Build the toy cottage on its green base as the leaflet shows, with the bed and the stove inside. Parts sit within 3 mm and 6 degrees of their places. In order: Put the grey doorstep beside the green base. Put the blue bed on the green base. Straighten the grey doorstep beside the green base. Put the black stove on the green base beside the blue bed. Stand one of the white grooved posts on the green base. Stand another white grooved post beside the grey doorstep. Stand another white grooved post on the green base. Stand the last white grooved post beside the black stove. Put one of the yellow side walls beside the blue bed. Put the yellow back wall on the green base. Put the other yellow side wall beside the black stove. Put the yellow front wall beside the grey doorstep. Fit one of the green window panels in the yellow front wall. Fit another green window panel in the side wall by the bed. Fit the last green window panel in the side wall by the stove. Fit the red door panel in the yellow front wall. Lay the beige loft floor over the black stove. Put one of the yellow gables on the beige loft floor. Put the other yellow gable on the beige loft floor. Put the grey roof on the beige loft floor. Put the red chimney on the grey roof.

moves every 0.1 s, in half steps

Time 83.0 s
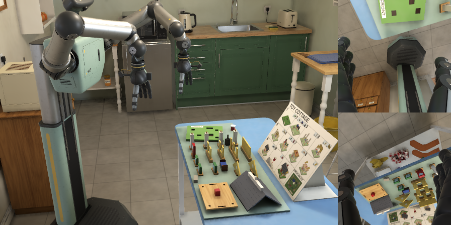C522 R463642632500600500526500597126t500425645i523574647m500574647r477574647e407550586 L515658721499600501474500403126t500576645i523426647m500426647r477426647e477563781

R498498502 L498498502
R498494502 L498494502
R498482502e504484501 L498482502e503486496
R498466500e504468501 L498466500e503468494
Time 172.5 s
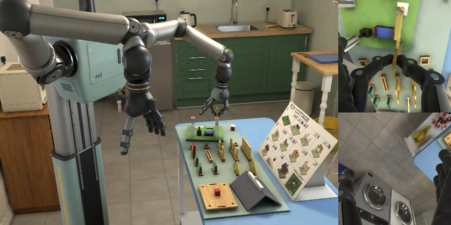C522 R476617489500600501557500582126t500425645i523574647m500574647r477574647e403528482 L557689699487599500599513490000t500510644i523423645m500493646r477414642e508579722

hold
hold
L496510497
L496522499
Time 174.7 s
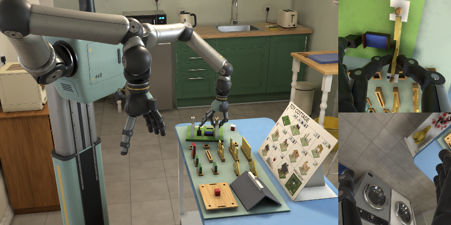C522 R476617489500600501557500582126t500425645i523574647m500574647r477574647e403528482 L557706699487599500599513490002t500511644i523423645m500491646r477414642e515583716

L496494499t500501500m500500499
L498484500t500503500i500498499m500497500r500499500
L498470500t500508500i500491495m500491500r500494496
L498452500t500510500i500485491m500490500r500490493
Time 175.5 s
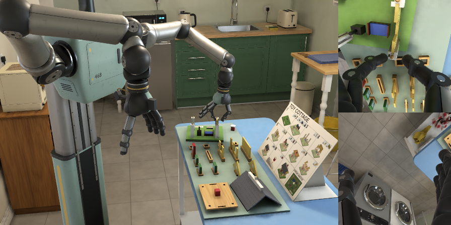C522 R475617489500600500557500582126t500425645i523574647m500574647r477574647e403528482 L560694694488599500599512492021t500521645i523402633m500481647r477402633e513581718

L559496410502488500500r500496496
L565502399500488500500e570520428
L565506395500486498500e574516416
L562508400502486498500
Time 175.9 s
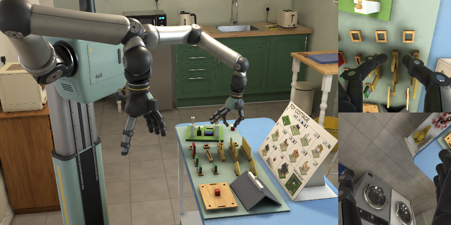C522 R476617489500600501557500582126t500425645i523574647m500574647r477574647e403528482 L574695673488599500599512502021t500521645i523398629m500481647r477398630e527585703

L557510406500488498500
L547514418500490498500
L538514437500492498500
L520516463500494498500
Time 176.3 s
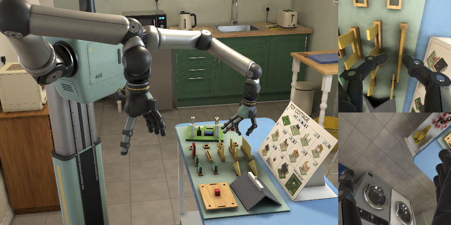C522 R476617489500600501557500582126t500425645i523574647m500574647r477574647e403528482 L586698656488599499599512510021t500521645i523398629m500481647r477398629e537589686

L506516485
L501508496
hold
hold
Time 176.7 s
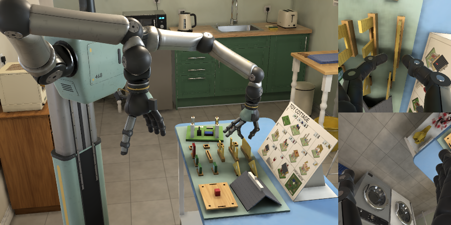C522 R476617489500600500557500582126t500425645i523574647m500574647r477574647e403528482 L587700654489599499599511511021t500521645i523398629m500481647r477398629e538591683

hold
L496512499t500498500m500502500
L496528501t500494500m500506500
L496534501
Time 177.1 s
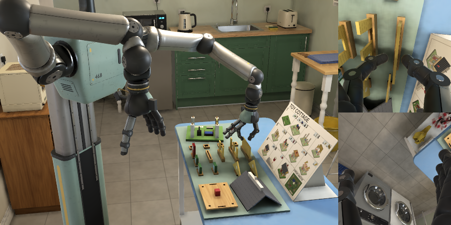C522 R476617489500600501557500582126t500425645i523574647m500574647r477574647e403528482 L587704654489599499599511511018t500519645i523398629m500483647r477398629e538592682

L498530500t500494500m500506500
L498520500t500494500m500506500
L496508499t500494500m500506500
L496500499t500494500m500506500
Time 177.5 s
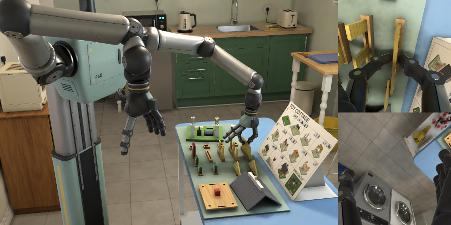C522 R476617489500600501557500582126t500425645i523574647m500574647r477574647e403528482 L587709654489599499599511511004t500512645i523398629m500490647r477398629e539595680

Lt500494500m500506500
Lt500497498m500505497
Lt500493496i500504504m500513493r500503502
Lt500489494i500506505m500519489r500505504
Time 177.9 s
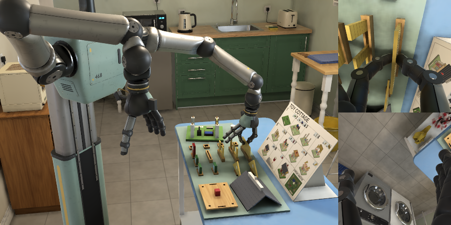C522 R476617489500600501557500582126t500425645i523574647m500574647r477574647e403528482 L587709654489599499599511511001t500511646i523398629m500492647r477398629e539595680

Lt500488494i500506505m500519490r500506505
Lt500488494i500506505m500519490r500506505
Li500506505r500506505
Li500507505r500507504
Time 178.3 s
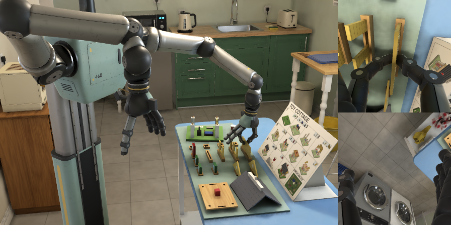C522 R476617489500600501557500582126t500425645i523574647m500574647r477574647e403528482 L587709654489599499599511511000t500510644i523404635m500493646r477405635e539595680

Lr500507504
L498490500r500507504
L498478500i500504503r500505503
L496462499i500505503r500505503
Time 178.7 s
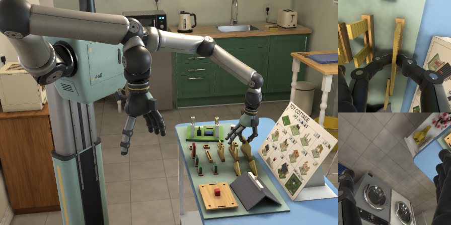C522 R476617489500600501557500582126t500425645i523574647m500574647r477574647e403528482 L587707654489599499599511511000t500510644i523411640m500493646r477413640e539594681

L496446499r500505503
L491442505500496500500i500501500r500505503
L482450513500488500500i500501500r500504503
L463458529500474502500i500502501r500505503
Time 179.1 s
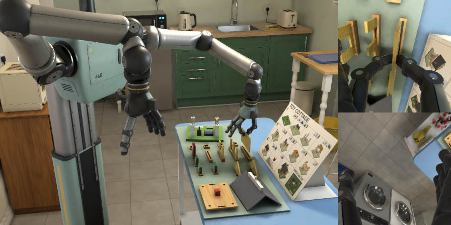C522 R476617489500600501557500582126t500425645i523574647m500574647r477574647e403528482 L586696655489599499598511515000t500510644i523415642m500493646r477418643e537589688

L444458546500458502500i500504502
L430460558500448500500
L421462566500440500500
L417464566500438500500i500503501
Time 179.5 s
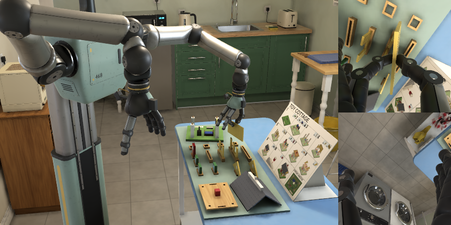C522 R476617489500600501557500582126t500425645i523574647m500574647r477574647e403528482 L572688667490599495586511550000t500510644i523419644m500493646r477422645e524583707

L419468564500438500500
L417472566500436502500
L416474568500436502500i500502501e409476565
L419480566500440500500e404482560
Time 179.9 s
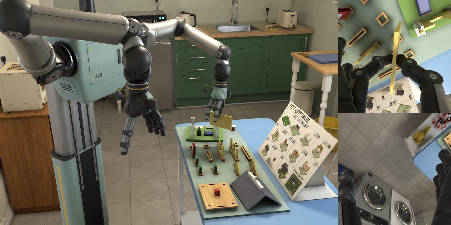C522 R476617489500600501557500582126t500425645i523574647m500574647r477574647e403528482 L554682681494599492553510584000t500510644i523421645m500493646r477422645e504577724

L421484563498442500500
L430490556498448502500
L444498544500458502500
L461506528500472500500
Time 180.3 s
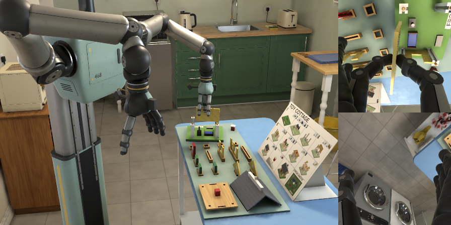C522 R475617489500600501557500582126t500425645i523574647m500574647r477574647e403528482 L540680693497599490517511598000t500510644i523422645m500493646r477422645e485573732

L479514515500488500500
L491514507500496502500
hold
hold
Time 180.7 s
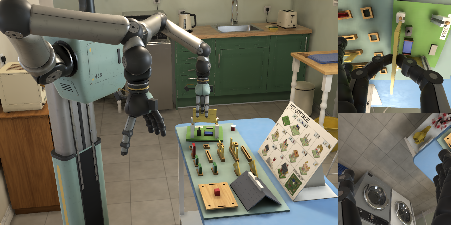C522 R476617489500600501557500582126t500425645i523574647m500574647r477574647e403528482 L537682695497599490511511599000t500510644i523422645m500493646r477422645e483573733

L496498499500500498500
hold
hold
hold
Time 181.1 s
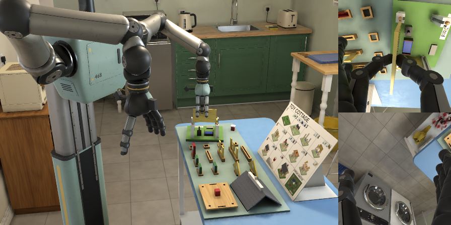C522 R476617489500600500557500582126t500425645i523574647m500574647r477574647e403528482 L537682695498599490511510599000t500510644i523422645m500493646r477422645e483573733

L496504499498500498500
L496508499496500497500
L496508499
L496508499
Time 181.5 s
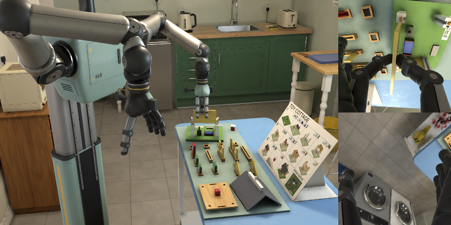C522 R476617489500600501557500582126t500425645i523574647m500574647r477574647e403528482 L537684695499599488511512599000t500510644i523422645m500493646r477422645e482573733

L496508499500500498500
L498508500
L498508500
L498508500
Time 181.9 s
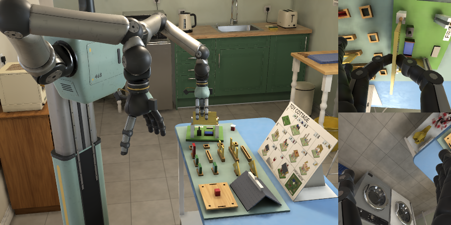C522 R476617489500600501557500582126t500425645i523574647m500574647r477574647e403528482 L537686695500599488511512599000t500510644i523422645m500493646r477422645e483573733

L498508500
L498506500e504510499
hold
hold
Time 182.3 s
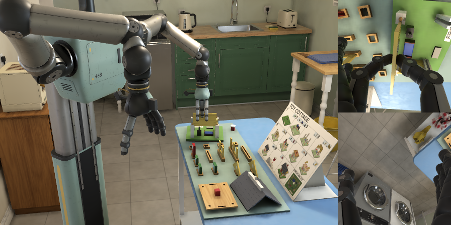C522 R476617489500600501557500582126t500425645i523574647m500574647r477574647e403528482 L537688695500599488511512599000t500510644i523422645m500493646r477422645e484574733

hold
hold
L496508499500500500500
L496522499
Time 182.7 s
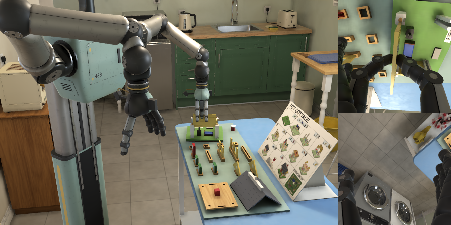C522 R476617489500600501557500582126t500425645i523574647m500574647r477574647e403528482 L537690695500599488511512599000t500510644i523422645m500493646r477422645e484575733

L498532498
L498536500
L498538500
L496538499500500500500
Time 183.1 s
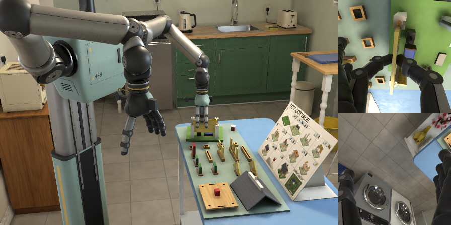C522 R476617489500600501557500582126t500425645i523574647m500574647r477574647e403528482 L537698695499599488511512599000t500510644i523422645m500493646r477422645e489576731

L496534499
L496528499
L498520500
L498512500
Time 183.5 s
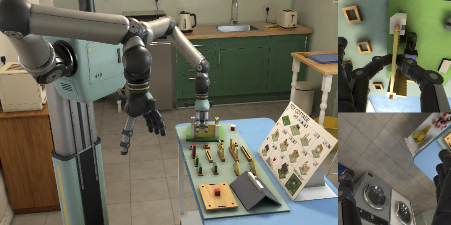C522 R476617489500600501557500582126t500425645i523574647m500574647r477574647e403528482 L537704695499599488511512599000t500510644i523422645m500493646r477422645e493577730

hold
L496500499
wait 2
Lt500491496m500515493
L498500500t500497499m500505498
Lt500501500m500499500
L498498500
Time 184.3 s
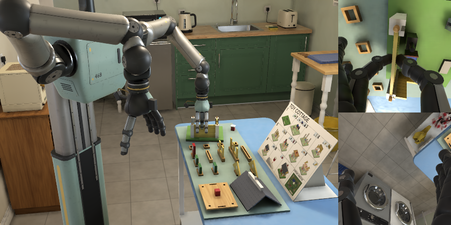C522 R476617489500600501557500582126t500425645i523574647m500574647r477574647e403528482 L537705695499599488511512599001t500510645i523422645m500491647r477422645e494577729

L498496500t500501500
L498494500t500501500m500500499
L498484500t500503500m500498500
L496474499t500508500i500492496m500492500r500492496e482500509
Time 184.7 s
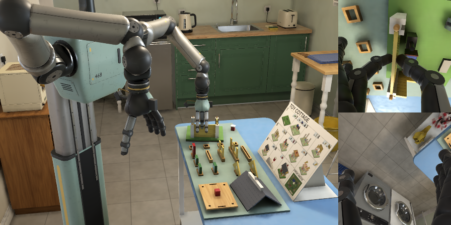C522 R476617489500600501557500582126t500425645i523574647m500574647r477574647e403528482 L537703695499599488511512599004t500512645i523422645m500490646r477422645e493577730

L496458499t500510500i500486492m500490500r500486492e470500511
L499448496500502500500t500507500i500486492m500492500r500484491e472494512
L504456485500514500500i500487491m500496500r500487491
L511476469500528502500i500488492r500488491
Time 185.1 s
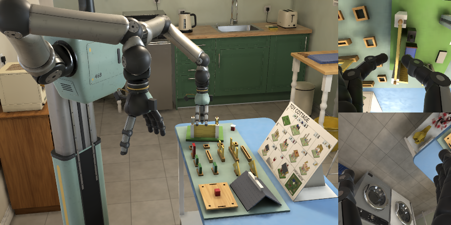C522 R476617489500600501557500582126t500425645i523574647m500574647r477574647e403528482 L537695694499599488512512599020t500520645i523410638m500482646r477408637e488576732

L522490449500546502500i500490493r500495496
L529496434502560500500i500493495r500492493
L532500424502568500500r500496496
L531502420502572500500r500496497
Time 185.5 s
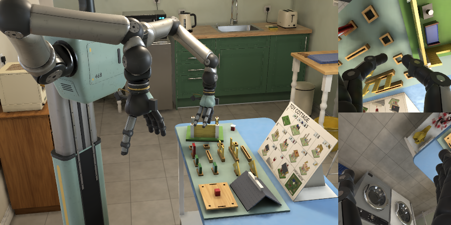C522 R476617489500600501557500582126t500425645i523574647m500574647r477574647e403528482 L544694680493599490554512583021t500521645i523399630m500481647r477400631e502578725

L531506420500572498500i500499499r500497497
L531508420500572498500
L531510422502570500500i500498498r500498498
L530512428502564500500
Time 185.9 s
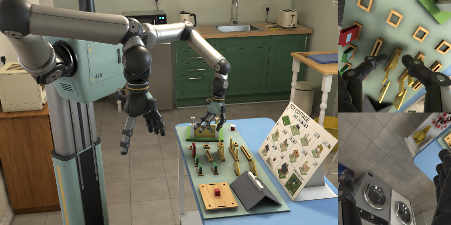C522 R476617489500600500557500582126t500425645i523574647m500574647r477574647e403528482 L551696663489599495589512543021t500521645i523399631m500481647r477397629e519583713

L524512439500554498500
L518512452500544498500e542510450
L508514473500526498500e533504461
L502514490500510500500e518504476
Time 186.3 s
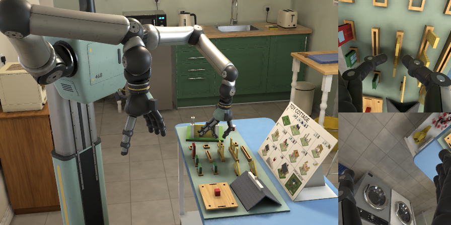C522 R476617489500600501557500582126t500425645i523574647m500574647r477574647e403528482 L556699653488599499599512512021t500521645i523399631m500481647r477397629e528585703

L496508497e508506489
hold
hold
hold
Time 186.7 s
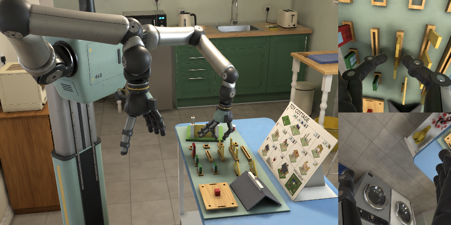C522 R476617489500600501557500582126t500425645i523574647m500574647r477574647e403528482 L556701653488599499599512511021t500521645i523399631m500481647r477397629e528586702

L498514500500500498500t500498500i500498498m500502500
L498530500t500495500m500505500
L498538500
L498536500t500495500m500505500
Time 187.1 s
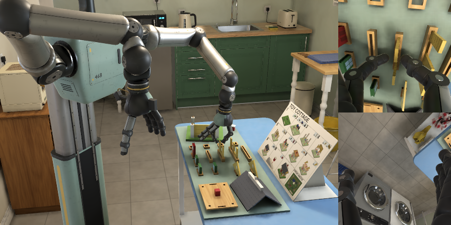C522 R476617489500600501557500582126t500425645i523574647m500574647r477574647e403528482 L556706653489599500599511511015t500517645i523400631m500484647r477397629e530588700

L498524500t500495500m500505500
L496510499t500495500m500505500
L496502501t500495500m500505500
Lt500495500m500505500
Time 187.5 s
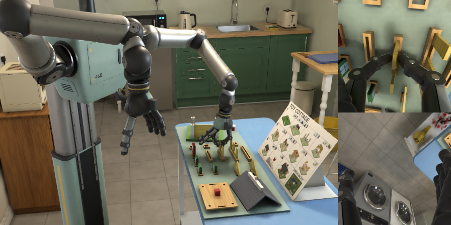C522 R476617489500600501557500582126t500425645i523574647m500574647r477574647e403528482 L556710653489599499599511511005t500512645i523400631m500490647r477397629e530589698

Lt500495500m500505500
Lt500498499m500503498r500501501
Lt500494497i500500499m500510495r500504503
Lt500490495i500503502m500517491r500506505
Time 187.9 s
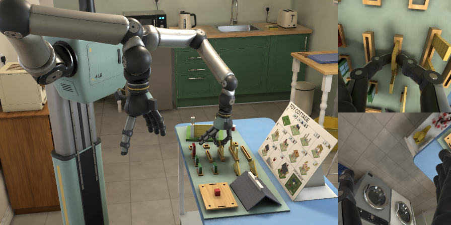C522 R476617489500600501557500582126t500425645i523574647m500574647r477574647e403528482 L556710653489599499599511511002t500511645i523400631m500491647r477397629e530589698

Lt500488494i500506505m500519490r500506505
Li500505504r500506505
L498494500i500504503r500506505
L498484500i500503502r500507505
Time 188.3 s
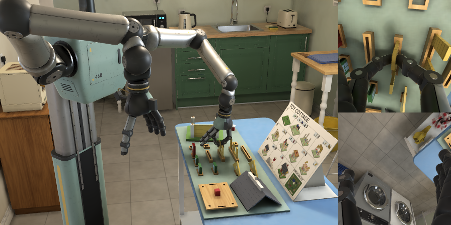C522 R476617489500600501557500582126t500425645i523574647m500574647r477574647e403528482 L556710653489599499599511511000t500509644i523407638m500492646r477405635e530589698

L498468500i500503502r500507504
L498450500r500507504
L496438501i500502501r500507504
L487446520500502500500i500503502r500507504
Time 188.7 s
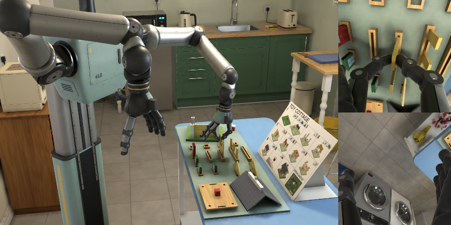C522 R476617489500600501557500582126t500425645i523574647m500574647r477574647e403528482 L556700653489599499599511511000t500509644i523411640m500492646r477413641e528586702

L477458543500504500500m500518491r500507504
L462462573500508502500i500503502r500506503
L453460594500510502500i500501501r500505502
L447462605500510500500
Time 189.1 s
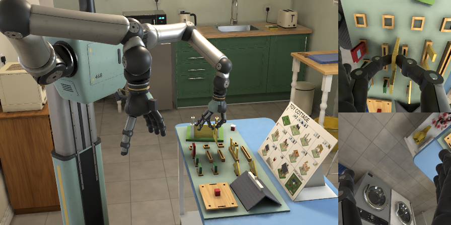C522 R476617489500600501557500582126t500425645i523574647m500574647r477574647e403528482 L549691667488599500599512506000t500509644i523414642m500492646r477421644e516581715

L444466609500510500500
L442468610500512502500i500498499e408482558
L444470609500512502500e405486550
L444474609500512502500e404486544
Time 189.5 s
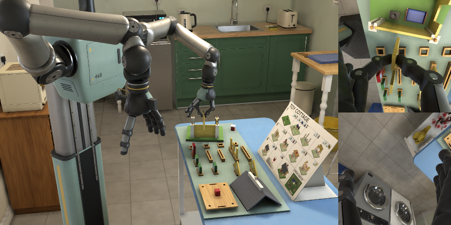C522 R476617489500600501557500582126t500425645i523574647m500574647r477574647e403528482 L537685692488599500599512497000t500509644i523412641m500492646r477423645e494577729

L447480603500510500500
L453486590502508500500
L462494571502508500500
L477504543
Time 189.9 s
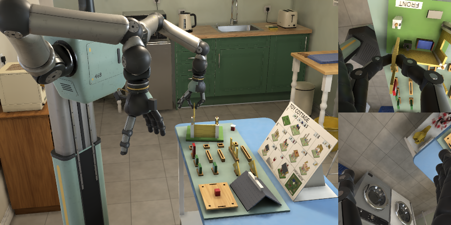C522 R476617489500600501557500582126t500425645i523574647m500574647r477574647e403528482 L527682711487599501599513490000t500509644i523412641m500492646r477423645e478573734

L489510519
L495508505
hold
hold
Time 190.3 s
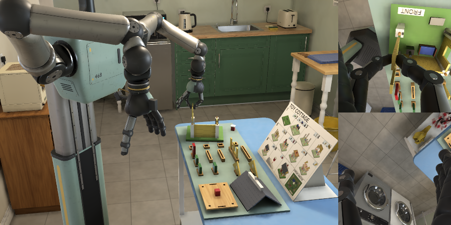C522 R476617489500600501557500582126t500425645i523574647m500574647r477574647e403528482 L526684714487599501599513490000t500509644i523412641m500492646r477423645e477572735

L496498499500500500500
hold
L498502498
L498506498498500502500
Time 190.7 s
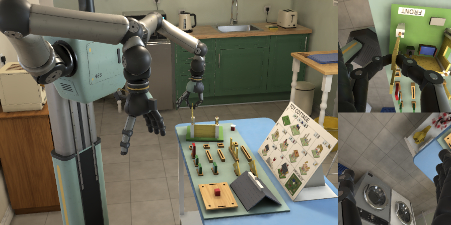C522 R476617489500600501557500582126t500425645i523574647m500574647r477574647e403528482 L526684714487599501599513490000t500509644i523412641m500492646r477423645e478573734

L498508500
L498508500
L496508499
L496508499
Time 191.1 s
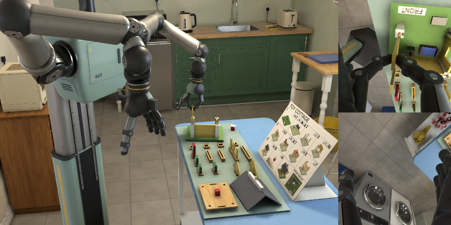C522 R476617489500600501557500582126t500425645i523574647m500574647r477574647e403528482 L526686713486599500598514490000t500509644i523412641m500492646r477423645e479573734

L498508500e502510500
L498508500
L498508500
L498508500
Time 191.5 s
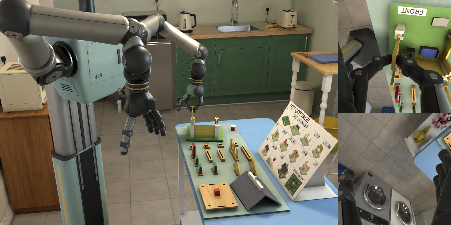C522 R476617489500600501557500582126t500425645i523574647m500574647r477574647e403528482 L526688713486599500598514489000t500509644i523412641m500492646r477423645e480574734

hold
hold
hold
L496510499
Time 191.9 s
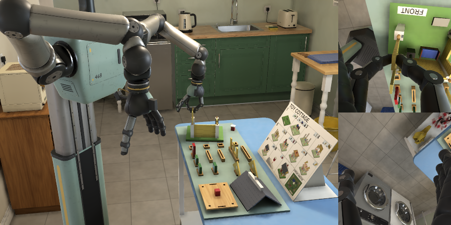C522 R476617489500600501557500582126t500425645i523574647m500574647r477574647e403528482 L526689713486599500599514489000t500509644i523412641m500492646r477423645e480574734

L496522499
L498530500
L498536500
L498538500
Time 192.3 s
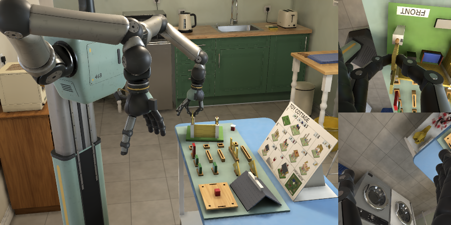C522 R476617489500600501557500582126t500425645i523574647m500574647r477574647e403528482 L526696714486599500598514490000t500509644i523412641m500492646r477423645e484576733

L496538499
L496534499
L496528499
L496520499
